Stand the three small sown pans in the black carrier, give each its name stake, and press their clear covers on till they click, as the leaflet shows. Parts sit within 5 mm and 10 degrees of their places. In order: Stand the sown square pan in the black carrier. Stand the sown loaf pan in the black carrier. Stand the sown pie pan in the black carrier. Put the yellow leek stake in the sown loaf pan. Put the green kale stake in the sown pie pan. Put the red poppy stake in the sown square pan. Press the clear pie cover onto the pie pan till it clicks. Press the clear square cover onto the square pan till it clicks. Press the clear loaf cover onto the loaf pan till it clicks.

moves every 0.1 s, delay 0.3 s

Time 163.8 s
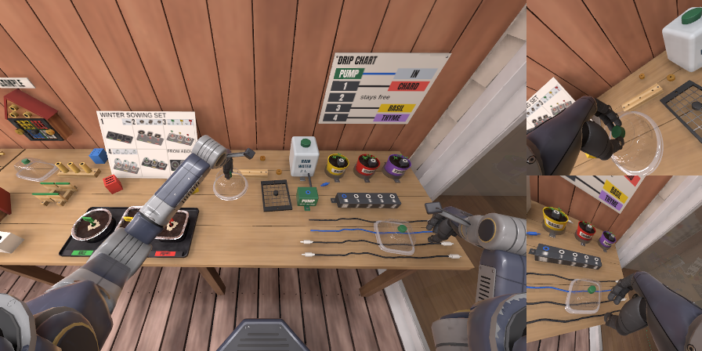C549 R623632310500600500556500583022t515529624i524566626m507565625r490541566l478539559e593622224 L469636372500600500510500400016t515471624i524439626m506439625r490457556l478458551e426611287 E500549

L447498484500483500500
L447500484499483501500
L448501484499483501500
L448500485500484500500e490503484
L448500485500484500500e489501485
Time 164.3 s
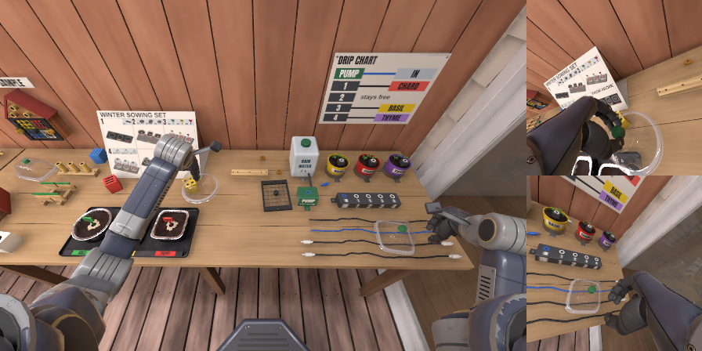C549 R623632310500600500556500583022t515529624i524566626m507565625r490541566l478539559e593622224 L442631364501600500540500408016t515471624i524439626m506439625r490457556l478458551e418614278 E500549

L448499484500483501500e491501487
L449499484500483501500e492501489
L449500484499484500500
L449500485499484500500
L449499485500483500500
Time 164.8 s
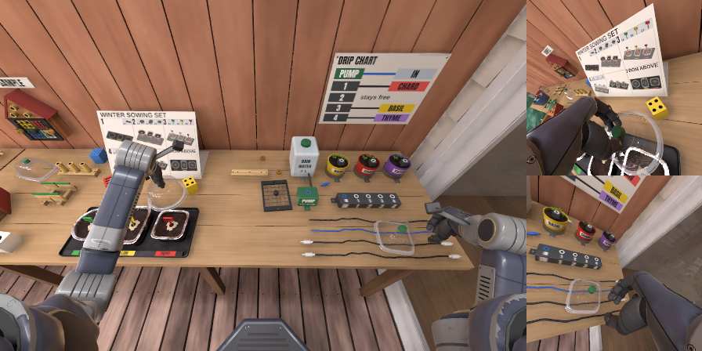C549 R623632310500600500556500583022t515529624i524566626m507565625r490541566l478539559e593622224 L413632356500600500567500426016t515471624i524439626m506439625r490457556l478458551e414616269 E500549

L448499484500483501500
L448499484500483501500e489493495
L449499485500483501500e487492497
L449500485500484500500e488492499
L449500484500484500500e489490501
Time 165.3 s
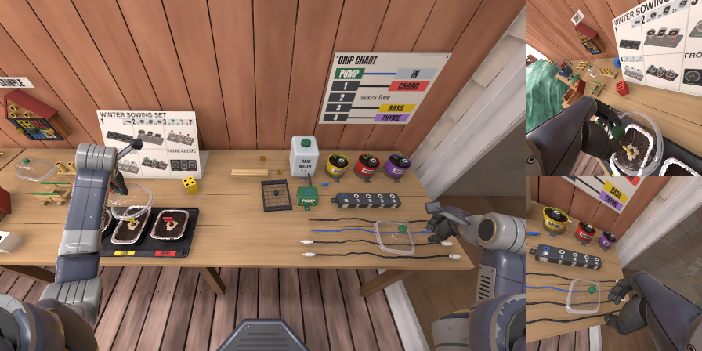C549 R623632311500600500556500583022t515529624i524566626m507565625r490541566l478539559e593622224 L384632348500600500587499451016t515471624i524439626m506439625r490457556l478458551e410616264 E500549

L449499484500483501500e489488502
L451500485500484501500e489488503
L460508488500487501500e492492502
L472516491500491501500
L486512495501495501500
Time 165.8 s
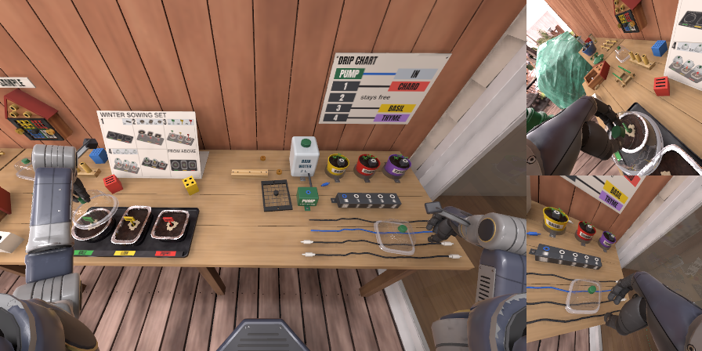C549 R623632311500600500556500583022t515529624i524566626m507565625r490541566l478539559e593622224 L359632341501600499597499478016t515471624i524439626m506439625r490457556l478458551e403610264 E500549

L496503498
L500499498500500500500
L501499498
hold
hold
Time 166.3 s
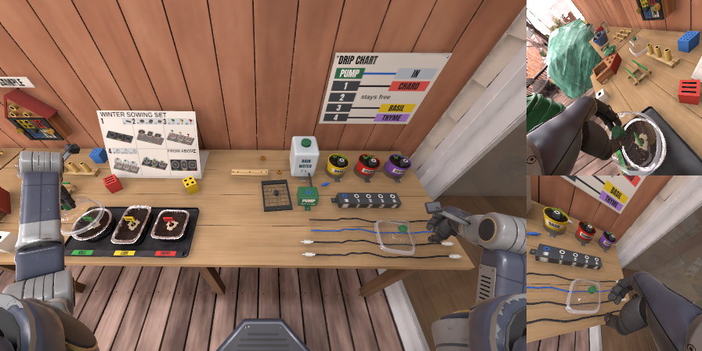C549 R623632311500600500556500583022t515529624i524566626m507565625r490541566l478539559e594622224 L345636337500600500600500492016t515471624i524439626m506439625r490457556l478458551e401608265 E500549

hold
hold
L502499500
hold
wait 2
L501514500500500501500
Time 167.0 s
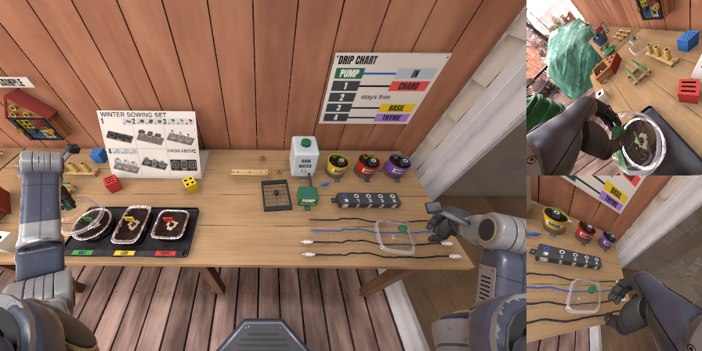C549 R623632311500600500556500583022t515529624i524566626m507565625r490541566l478539559e594622224 L346636337500600500600500492016t515471624i524439626m506439625r490457556l478458551e401608265 E500549

L502527502500500502500
L502528502
L501522501
L501516499
L501512498
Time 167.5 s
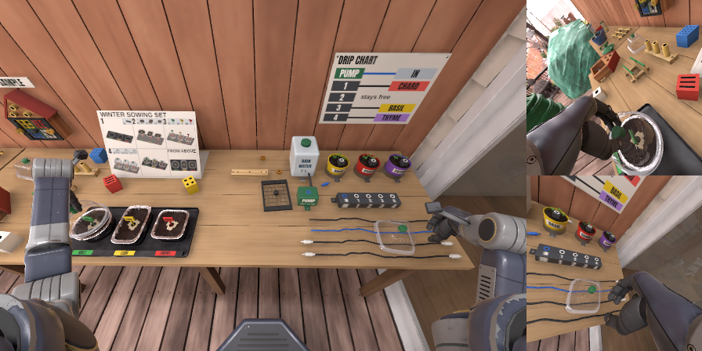C549 R623632311500600500556500583022t515529624i524566626m507565625r490541566l478539559e594622224 L346643338499600499600501492016t515471624i524439626m506439625r490457556l478458551e403610264 E500549

L500510498
L500512498
L500511499
L500509499
L500503499
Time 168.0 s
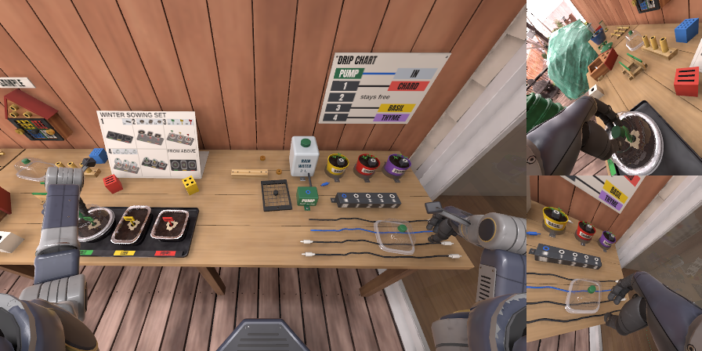C549 R623632311500600500557500583022t515529624i524566626m507565625r490541566l478539559e593622225 L345651338498600500600502492016t514471624i524440625m506439625r490457556l478458551e404612264 E500549

L500497499
L499492498
L499487498
L499488497
hold
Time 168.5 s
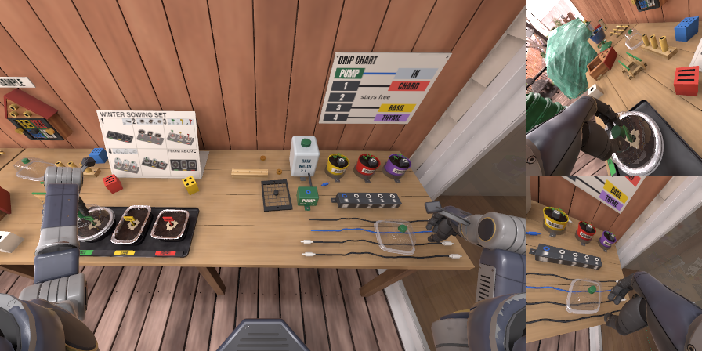C549 R623632311500600500556500583022t515529624i524566626m507565625r490541566l478539559e594622224 L346650338499600499600501492016t515470624i524439626m506439625r490457556l478458551e405612264 E500549

L501497499
hold
L500498500
hold
hold
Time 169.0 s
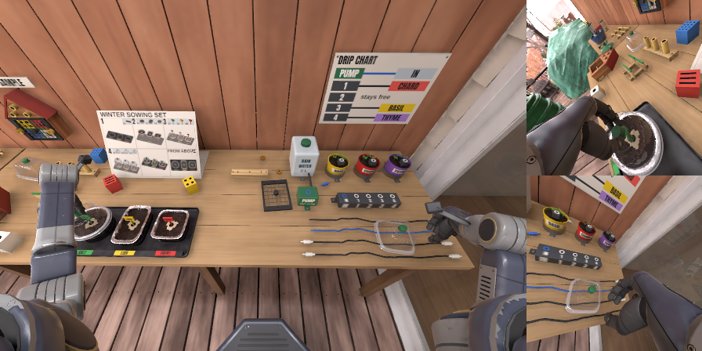C549 R623632311500600500557500583022t515529624i524566626m507565625r490541566l478539559e594622224 L346647338499600500600501492016t515470624i524439626m506439625r490457556l478458551e404611264 E500549

hold
L501502499e498498499
L500506499
L500507499
L501506500
hold
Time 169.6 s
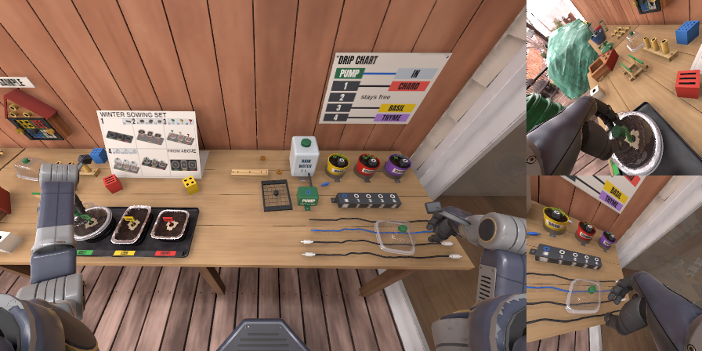C549 R623632310500600500556500583022t515529624i524566626m507565625r490541566l478539559e593622224 L346648338499600500600501492016t515470624i524439626m506439625r490457556l478458551e404611264 E500549

hold
hold
hold
hold
hold
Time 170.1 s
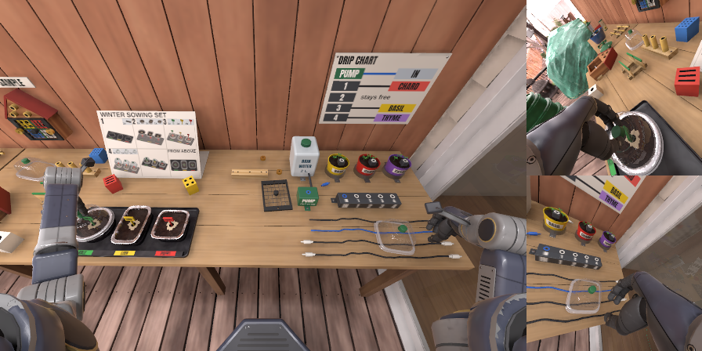C549 R623632310500600500557500583022t515529624i524566626m507565625r490541566l478539559e593622224 L346651338499600500600501492016t515470624i524439626m506439625r490457556l478458551e404611264 E500549

hold
R503508509500505500500t500492500i500508500m500508501e494506513 L500500499t501490497i499506498m500505498
R506516520500510500500e489511526 Lt499500500i500501500m500501500
R507522528500514500500m500507500e492508528 Lt500502500i500498500m500498500
R508525531500516500500 Lt500503500i500497500m500497500
R508524529500515500500 Lt500503500i500496500m500496500
R507520524501512500500 L501497498t501508500i500491500m500492500r500501502l500501501
R505510513501507499500 L501483498t501510500i500490500m500491500r501504503l501502505
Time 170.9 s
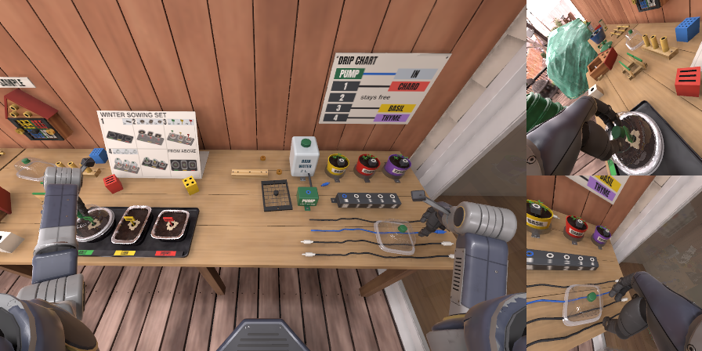C549 R626640320500600500569501572037t515521624i524573626m507573625r490541566l478539559e591625233 L345651338499600500600501492019t514472624i524438626m506437625r490457556l478458551e404611264 E500549

R502503503 L502467497500501500500t501506500r500501505l500501503
L509460492500506500500t500501500i499497500r500501503l501502505
L518464486500511500500r500499505l501501504
L523476482500515500500l501501504
L526488481499517499500r500499503l500500502e506513476
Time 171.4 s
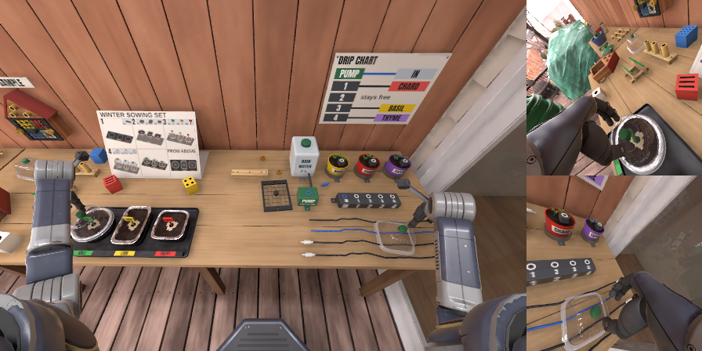C549 R628647329500600500579500561038t515521624i524574626m507574625r490541566l478539559e593624240 L346641337498600500599502490039t515481624i524427626m506427625r490459560l478460554e403610264 E500549

L527496480499517499500r500500502l500500502e509514475
L526499480500518499500
L526500480500518499500
L527500480500518499500r500501501
L527500480500517499500
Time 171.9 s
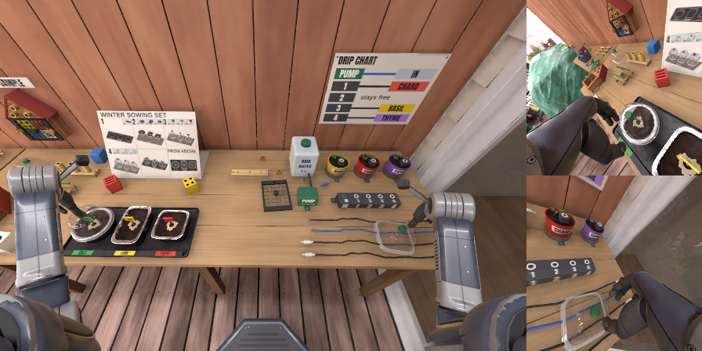C549 R628647329500600500579500561038t515521624i524574626m507574625r490541566l478539559e593624240 L359632328498600500592501461038t515480624i523427626m506427625r490459565l479461559e406617252 E500549

L526499480500517499500
L526499480499518499500
L526500481499517499500e519509485
L524500482500516499500e519508487
L520500485500514500500e519508493
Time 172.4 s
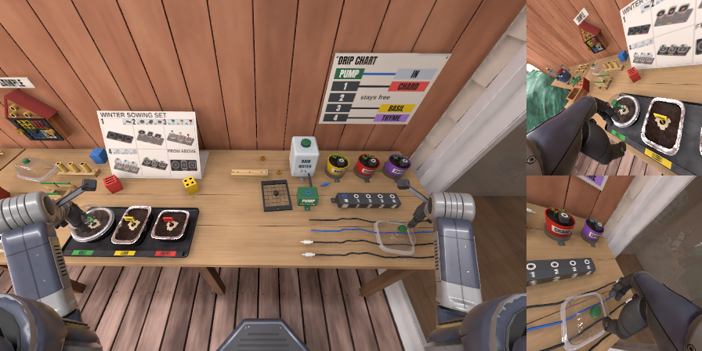C549 R628647329500600500579500561038t515521624i524574626m507574625r490541566l478539559e593624240 L374632317499600500574501433038t515480624i523427626m506427625r490460566l479461560e417625241 E500549

L511500491500508500500e512505499
hold
L500500499
hold
hold
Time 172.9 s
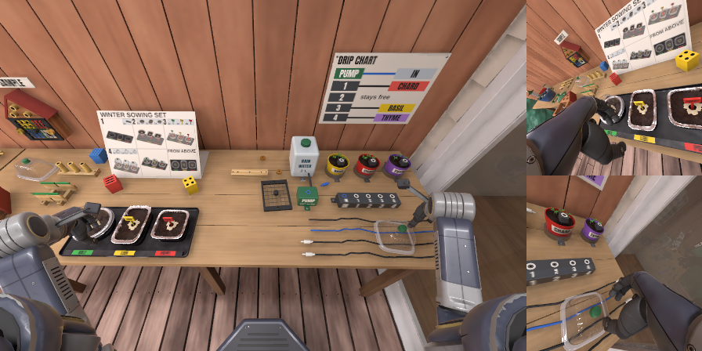C549 R628646329500600500579500561038t515521624i524574626m507574625r490541566l478539559e593624241 L384632310499600500557501418038t515480624i523427626m506427625r490460566l479461560e427629236 E500549

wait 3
L499500498
hold
hold
L500500499
hold
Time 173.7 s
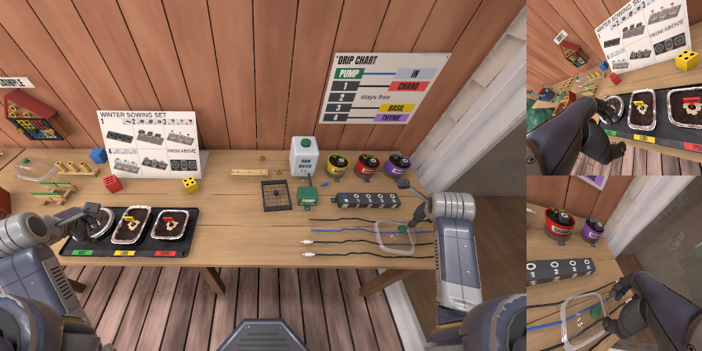C549 R628646329500600500579500561038t515521624i524574626m507574625r490541566l478539559e593624241 L384632310500600500557500418038t515480624i523427626m506427625r490460566l479461560e427629236 E500549

R499501499
R497512501
R495524503
R495527502
R498525500
R500520499e494502496
R500514499
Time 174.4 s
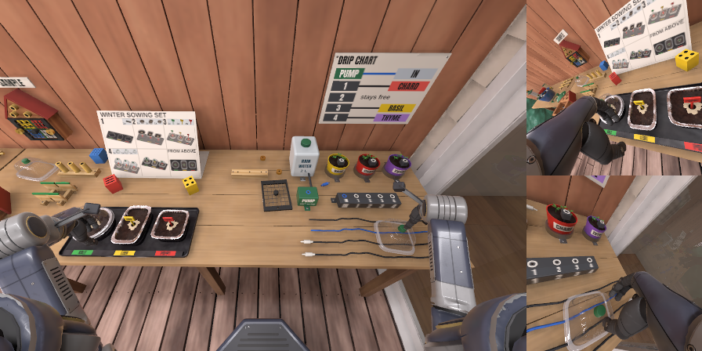C549 R627650330500600500579500561038t515521624i524574626m507574625r490541566l478539559e590625240 L384632310500600500557500418038t515480624i523427626m506427625r490460566l479461560e428629236 E500549

R500507499
hold
hold
R500501499t500509500i500491500m500492500
Rt500513500i500487500m500488500
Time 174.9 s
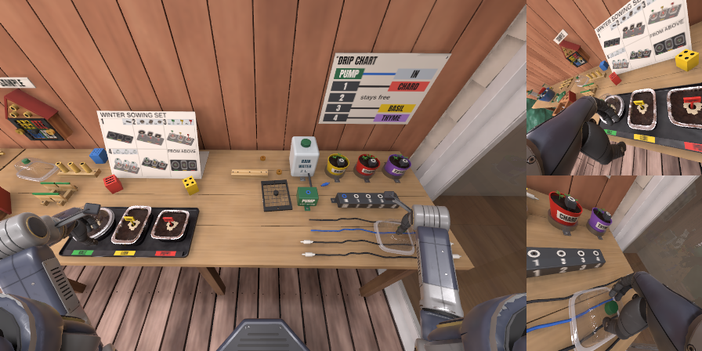C549 R626662330500600500579500562038t515521624i524573626m507574625r490541566l478539559e587627239 L384633310500600500557500418038t515480624i523427626m506427625r490460566l479461560e428630236 E500549

Ri500487500m500488500
Rt500510500i500493500m500490500
Rt501501499i500498499m500498499
Rt501508497i499495498m499496498r500500499l500500499
Rt502516494i499492497m499493496r500500497l501500497
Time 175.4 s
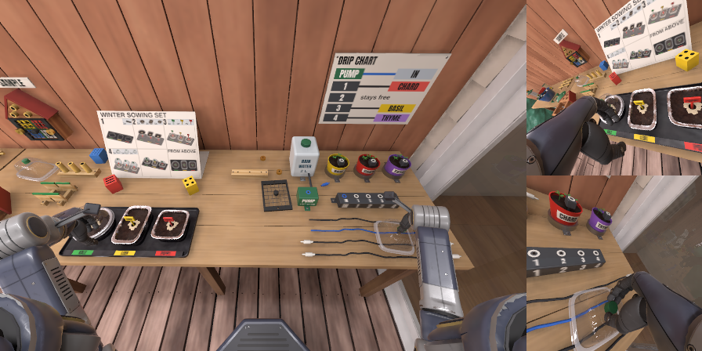C549 R627662330500600500579500561019t515530625i524562626m507564626r490541566l478539559e587627239 L384633310500600500557500418038t515480624i523427626m506427625r490460566l479461560e428630236 E500549

Rt502521493i498490497m499490496
Rr500500497
Ri498490497r500500497l501500498
Rm500490496l500500498
Rr500500497l500500498
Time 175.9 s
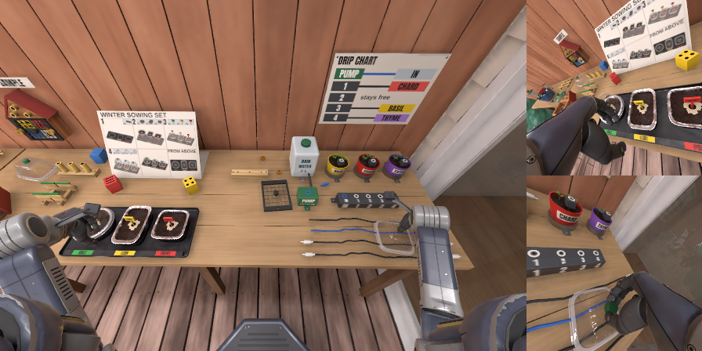C549 R627662330500600500579500562017t515531624i524561625m506563625r490541564l479539557e587627239 L384633310500600500557500418038t515480624i523427626m506427625r490460566l479461560e428630236 E500549

Rr500500497l500500498
hold
Rr500501497l500501498
hold
R500499499
R500496499r500501498l500501499
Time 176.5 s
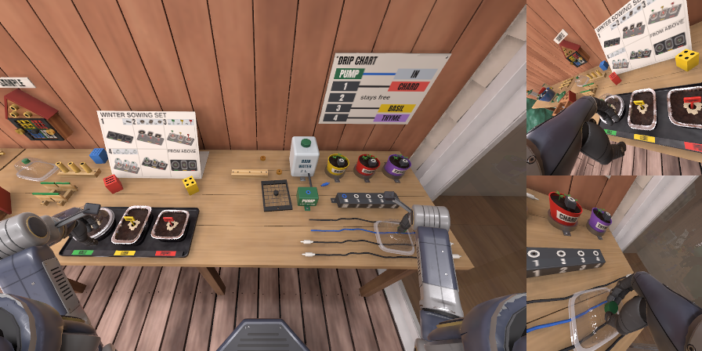C549 R627662330500600500579500561016t515531624i524561625m507563625r490540559l479540553e587627239 L384633310500600500557500418038t515480624i523427626m506427625r490460566l479461560e428630236 E500549

R500491499
R500487499
R500484499
R500482499
R500482499
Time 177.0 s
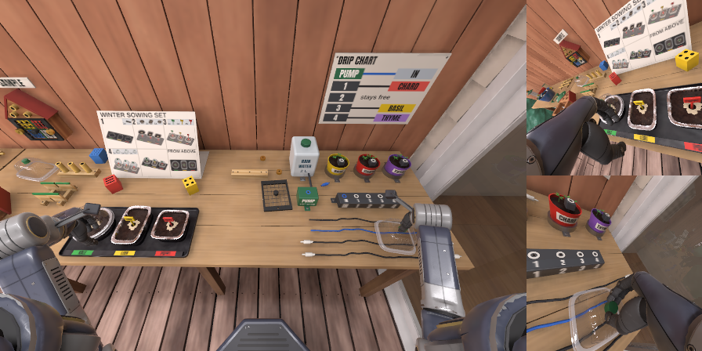C549 R626659330500600500579500561016t515531624i524560625m507563625r490542556l478541551e587627239 L384633310500600500557500418038t515480624i523427626m506427625r490460566l479461560e428630236 E500549

R500484499
R500489499
R500495499
hold
hold
